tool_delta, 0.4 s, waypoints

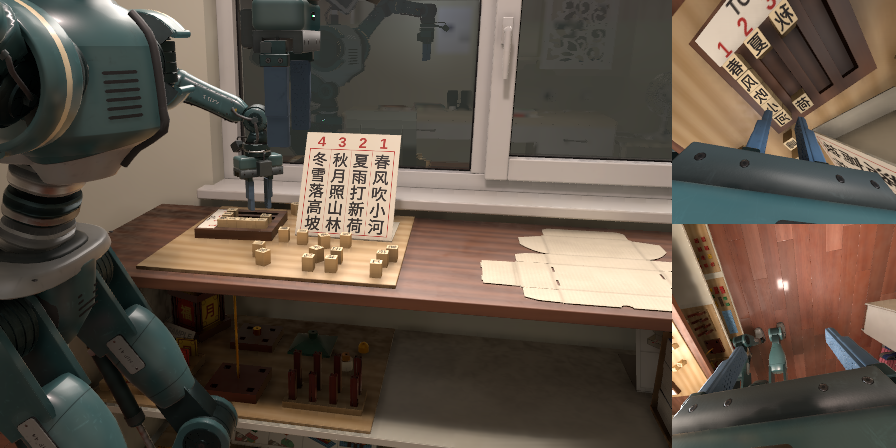R -46 86 643, 0 100 0, -12 0 -99, 110. L -185 389 1479, 0 100 0, 86 0 51, 33. Base. Camera 478, 0 28 96, 100 0 0

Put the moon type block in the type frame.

R500500501500500500500 L429517501499499591500 B500500500
